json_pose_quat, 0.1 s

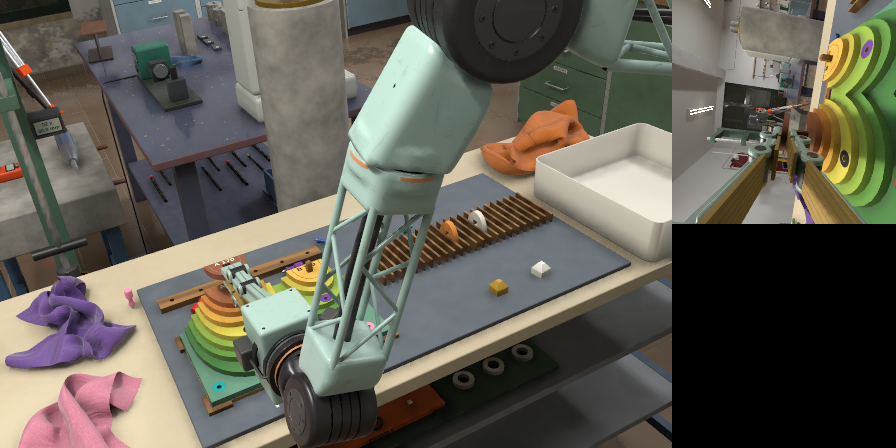R 833 520 145, 92 -38 -8, -7 3 -100, 9. Camera 116 1029 751, 59 -62 -52, -75 -65 -9
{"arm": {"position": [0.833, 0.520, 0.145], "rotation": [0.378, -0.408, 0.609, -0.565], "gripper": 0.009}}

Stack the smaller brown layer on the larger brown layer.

{"arm": {"position": [0.833, 0.520, 0.143], "rotation": [0.378, -0.407, 0.610, -0.566], "gripper": 0.000}}
